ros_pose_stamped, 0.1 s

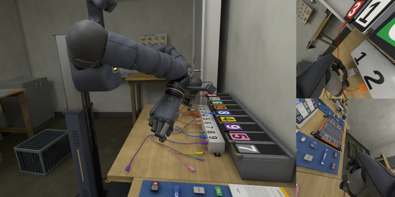R 386 -413 147, -18 6 -98, -36 -93 0, 6, tips 17 32 106, 18 62 108, 6 44 74, -10 40 66, -21 39 59. L 509 181 25, -20 -1 -98, 1 -100 0, 0, tips 15 -40 107, 19 -52 109, 6 -45 62, -10 -43 56, -22 -42 51. Base. Camera 412 -941 432, -13 95 -28, 99 12 -5
right_pose: {position: {x: 0.3861, y: -0.4135, z: 0.1469}, orientation: {x: -0.979, y: 0.181, z: 0.095, w: 0.016}}
right_gripper: {position: 0.0064}
right_thumb: {thumb_x: 0.0175, thumb_y: 0.0316, thumb_z: 0.1060}
right_index: {index_x: 0.0179, index_y: 0.0622, index_z: 0.1076}
right_middle: {middle_x: 0.0065, middle_y: 0.0438, middle_z: 0.0745}
right_ring: {ring_x: -0.0100, ring_y: 0.0404, ring_z: 0.0656}
right_little: {little_x: -0.0212, little_y: 0.0395, little_z: 0.0592}
left_pose: {position: {x: 0.5091, y: 0.1809, z: 0.0251}, orientation: {x: 0.995, y: 0.006, z: -0.101, w: 0.003}}
left_gripper: {position: 0.0000}
left_thumb: {thumb_x: 0.0154, thumb_y: -0.0399, thumb_z: 0.1073}
left_index: {index_x: 0.0189, index_y: -0.0518, index_z: 0.1094}
left_middle: {middle_x: 0.0064, middle_y: -0.0454, middle_z: 0.0620}
left_ring: {ring_x: -0.0102, ring_y: -0.0430, ring_z: 0.0556}
left_little: {little_x: -0.0224, little_y: -0.0425, little_z: 0.0507}
base: {forward: 0.0000, left: 0.0000, turn_left: 0.000}

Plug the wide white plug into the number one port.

right_pose: {position: {x: 0.3853, y: -0.4132, z: 0.1474}, orientation: {x: -0.979, y: 0.181, z: 0.095, w: 0.015}}
right_gripper: {position: 0.0069}
right_thumb: {thumb_x: 0.0175, thumb_y: 0.0311, thumb_z: 0.1064}
right_index: {index_x: 0.0178, index_y: 0.0619, index_z: 0.1075}
right_middle: {middle_x: 0.0064, middle_y: 0.0435, middle_z: 0.0739}
right_ring: {ring_x: -0.0100, ring_y: 0.0403, ring_z: 0.0655}
right_little: {little_x: -0.0208, little_y: 0.0395, little_z: 0.0593}
left_pose: {position: {x: 0.4993, y: 0.1814, z: 0.0260}, orientation: {x: 0.995, y: 0.006, z: -0.102, w: 0.003}}
left_gripper: {position: 0.0002}
left_thumb: {thumb_x: 0.0199, thumb_y: -0.0569, thumb_z: 0.0948}
left_index: {index_x: 0.0234, index_y: -0.0338, index_z: 0.0949}
left_middle: {middle_x: 0.0064, middle_y: -0.0454, middle_z: 0.0613}
left_ring: {ring_x: -0.0102, ring_y: -0.0440, ring_z: 0.0541}
left_little: {little_x: -0.0219, little_y: -0.0419, little_z: 0.0505}
base: {forward: -0.0001, left: 0.0000, turn_left: 0.000}
